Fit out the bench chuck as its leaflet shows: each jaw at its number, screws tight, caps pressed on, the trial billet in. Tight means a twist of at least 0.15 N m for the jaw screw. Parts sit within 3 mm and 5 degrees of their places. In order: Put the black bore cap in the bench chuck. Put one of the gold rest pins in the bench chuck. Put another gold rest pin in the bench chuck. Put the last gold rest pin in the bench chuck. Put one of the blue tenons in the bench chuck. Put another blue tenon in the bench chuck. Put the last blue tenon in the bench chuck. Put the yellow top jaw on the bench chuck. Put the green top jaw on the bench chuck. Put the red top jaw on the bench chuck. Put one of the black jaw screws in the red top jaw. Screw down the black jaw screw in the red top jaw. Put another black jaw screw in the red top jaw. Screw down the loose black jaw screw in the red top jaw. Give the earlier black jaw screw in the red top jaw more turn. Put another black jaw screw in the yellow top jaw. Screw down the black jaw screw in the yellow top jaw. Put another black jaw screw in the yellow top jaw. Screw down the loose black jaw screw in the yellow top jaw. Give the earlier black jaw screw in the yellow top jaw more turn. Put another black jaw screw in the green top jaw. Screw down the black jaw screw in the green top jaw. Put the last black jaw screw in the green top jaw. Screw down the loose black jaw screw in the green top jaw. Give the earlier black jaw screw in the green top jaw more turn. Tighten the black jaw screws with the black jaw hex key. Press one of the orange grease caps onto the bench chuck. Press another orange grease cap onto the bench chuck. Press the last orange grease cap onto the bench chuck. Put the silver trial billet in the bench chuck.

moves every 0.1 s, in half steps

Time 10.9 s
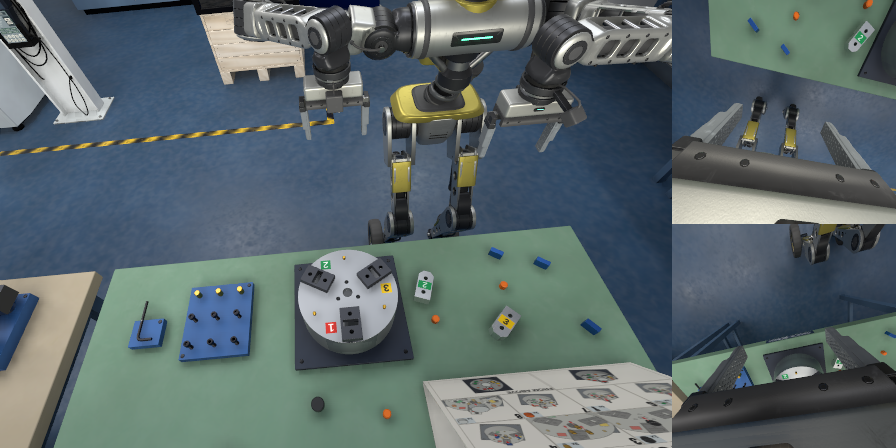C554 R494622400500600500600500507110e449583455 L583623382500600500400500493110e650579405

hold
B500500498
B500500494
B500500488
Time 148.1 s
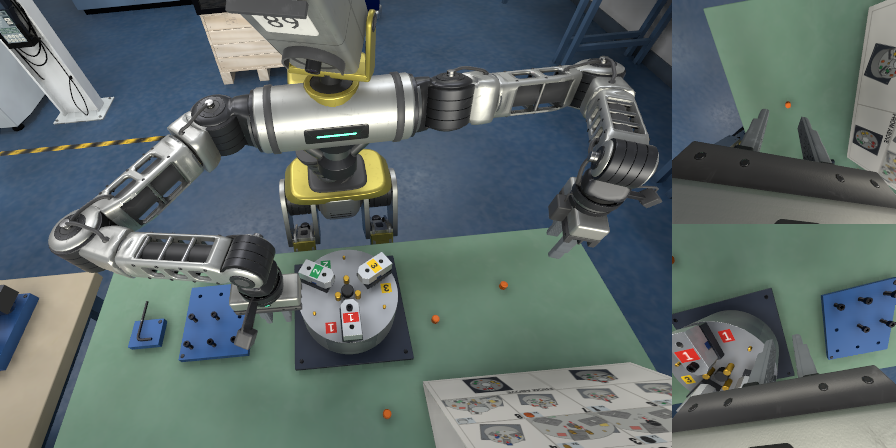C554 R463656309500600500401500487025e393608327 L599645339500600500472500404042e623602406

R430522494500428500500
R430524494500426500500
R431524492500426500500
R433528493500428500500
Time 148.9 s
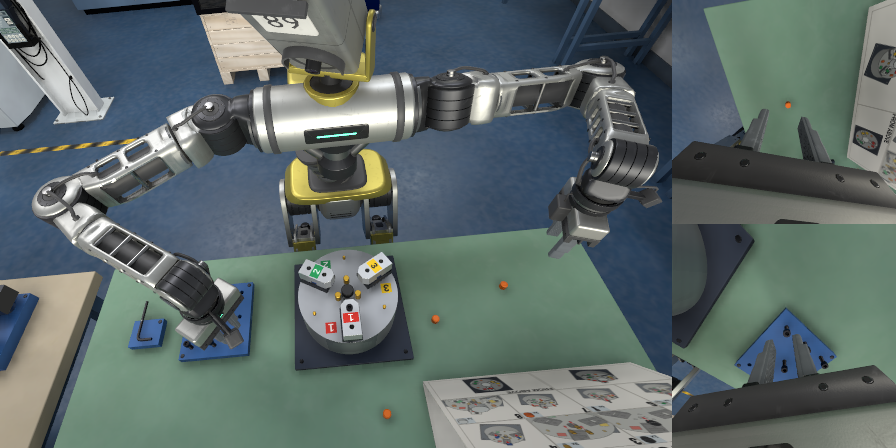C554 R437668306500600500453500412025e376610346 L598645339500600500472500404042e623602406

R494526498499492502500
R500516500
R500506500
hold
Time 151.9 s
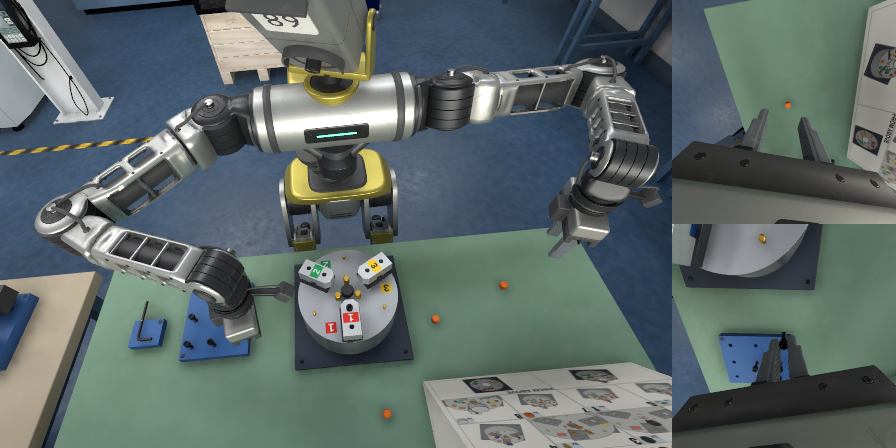C554 R453657305500600500539500408011e386607333 L599645339500600500472500404042e623602406

R554470497500424500500e538486462
R554472497503424499500
R554472497501424498500
R553474499500424500500
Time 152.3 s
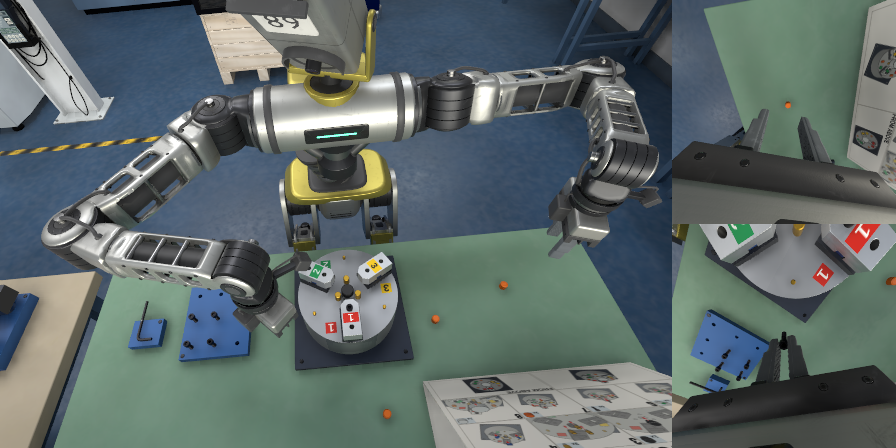C554 R465652305500600500582500443011e395605325 L599645339500600500472500404042e623602406

R553476499500424500500
R554478497500424500500
R554480497500424500500
R555480499500422500500
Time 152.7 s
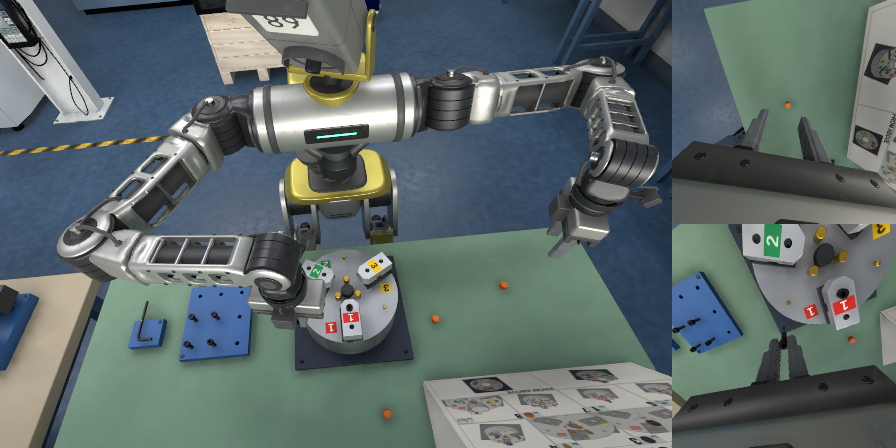C554 R477647304500600500600500497011e405603319 L599645339500600500472500404042e623602406

R555480499500422500500
R553480499500424500500
R554482497501424498500
R554486497501424498500
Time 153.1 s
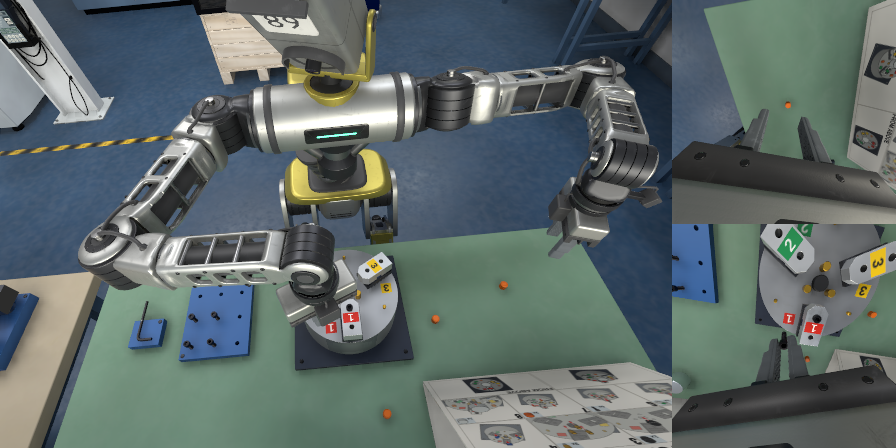C554 R488643304500600501586500552011e417601314 L599645339500600500472500404042e623602406

R553488499500424500500
R551492498498426499500
R547500499498432499500
R528512499500458500500
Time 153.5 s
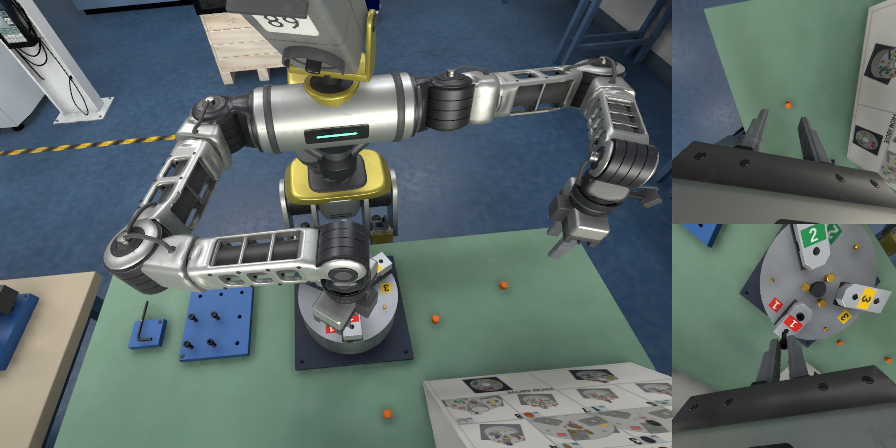C554 R499642304500600500549500587011e427600312 L599645339500600500472500404042e623602406

R509520499
R500516500
hold
hold
R500500500
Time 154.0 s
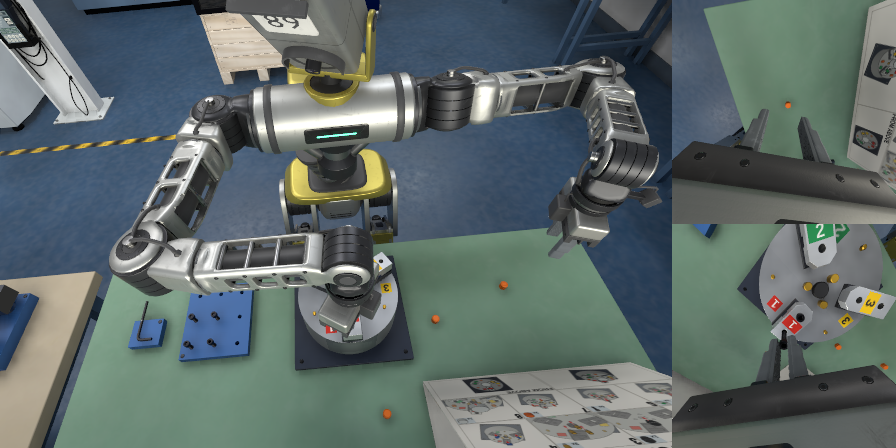C554 R499645304500600500547500588011e428601311 L599645339500600500472500404042e623602406

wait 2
R500502500498500499500
R500504500
R500506500498500499500
R500508500
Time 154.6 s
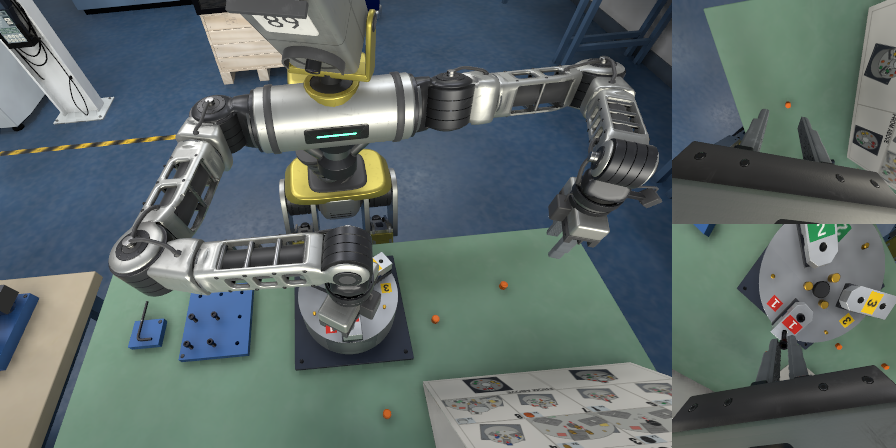C554 R499645304500600499547501588011e428602312 L599645339500600500472500404042e623602406

R500512500
R500516500
R500520500
R500522500
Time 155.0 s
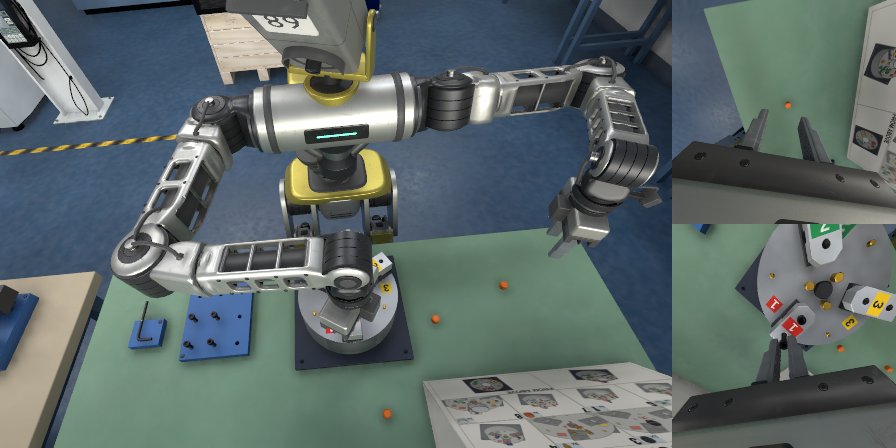C554 R499649304500600499547501588011e428603312 L599645339500600500472500404042e623602406

R500522500
R500520500
R500516500
R500510500
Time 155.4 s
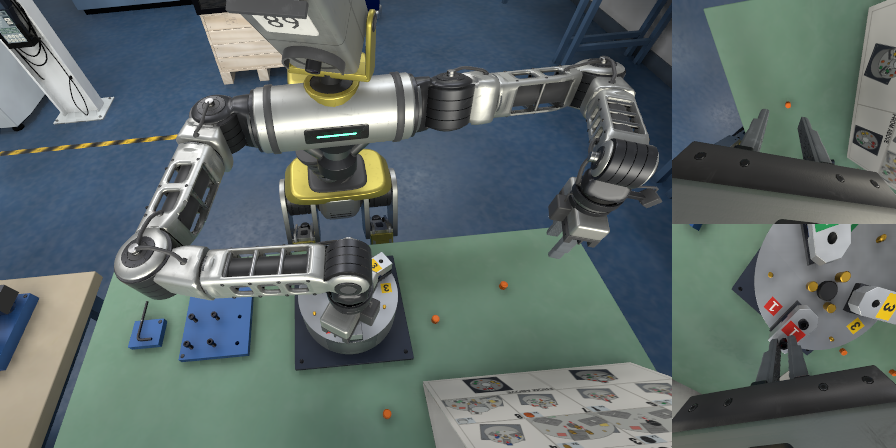C554 R499653304500600499547501588011e428606312 L599645339500600500472500404042e623602406

R500506500
R500502500
hold
hold
R500502500500542500500
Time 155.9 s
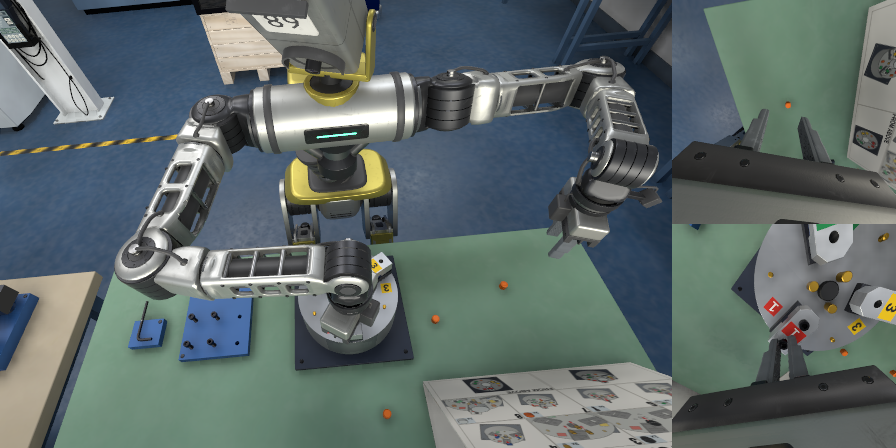C554 R499653304500600499550501586011e427606312 L599645339500600500472500404042e623602406

R500502500501586498500
R500502500501604498500
R500502500501606498500
R500502500501604498500
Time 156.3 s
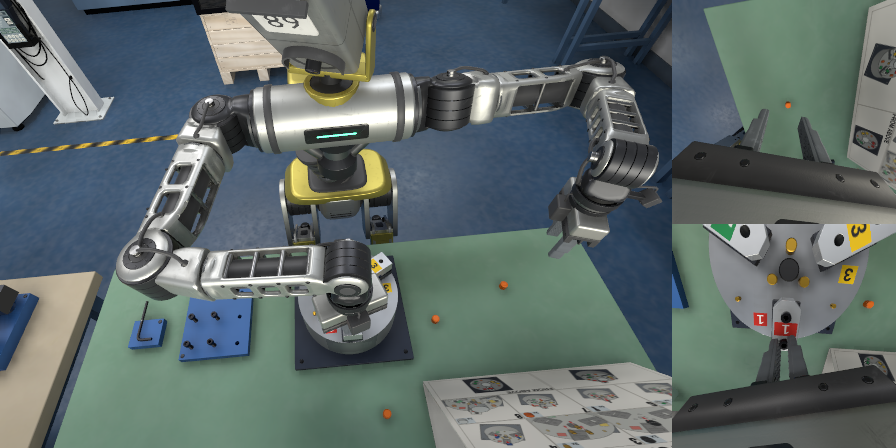C554 R499653304500600499596500528011e428607312 L599645339500600500472500404042e623602406

R500502500501604498500
R500502500501606498500
R500502500500606500500
R500502500501606498500
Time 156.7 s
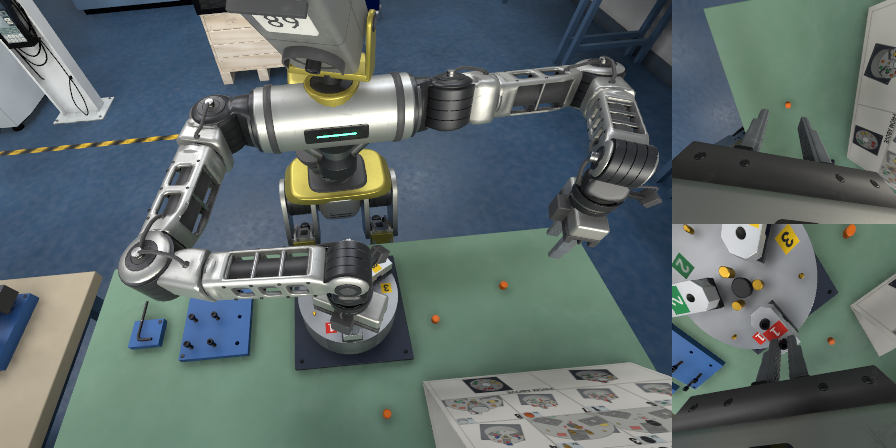C554 R499653304500600499588500452011e428608312 L599645339500600500472500404042e623602406

R502502501499606497500
R502502501499604497500
R502502501501604498500
R502502501501606498500
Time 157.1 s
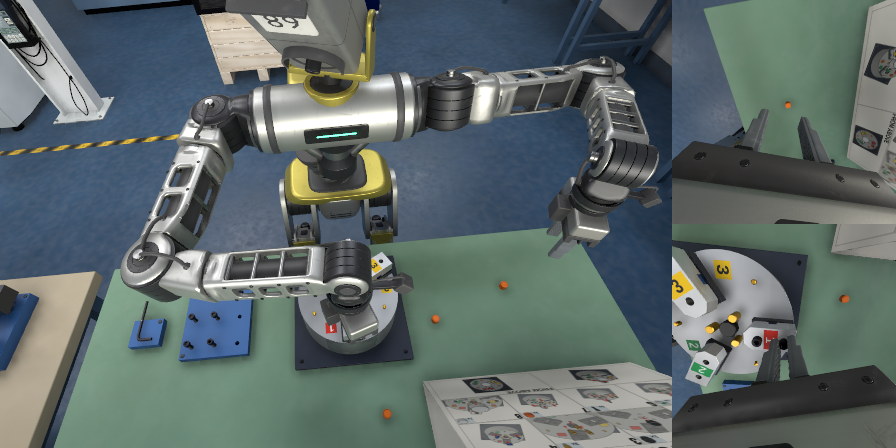C554 R499653304500600499529499404011e428609312 L598645339500600500472500404042e623602406

R502500501501606498500
R502500501499604497500
R502500501499604497500
R502500501499606497500
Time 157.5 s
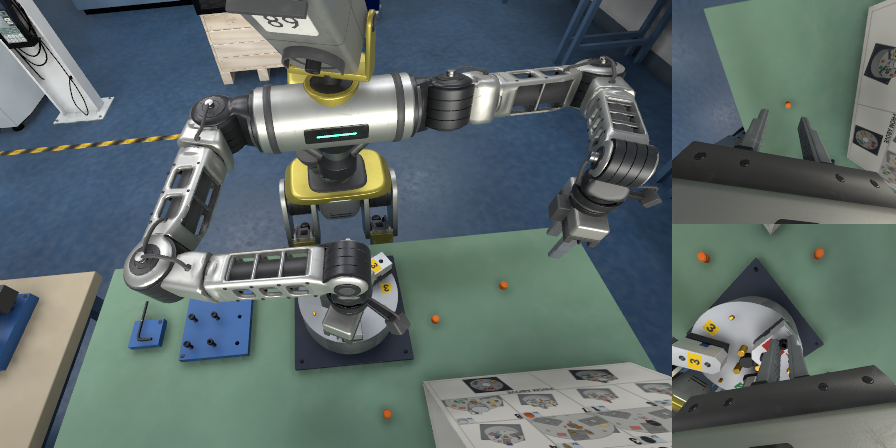C554 R499653304500600499453499412011e428610312 L598645339500600500472500404042e623602406

R503500499501606498500
R503500499501604498500
R503500499501604498500e498494499
R501500498499606497500e494478498
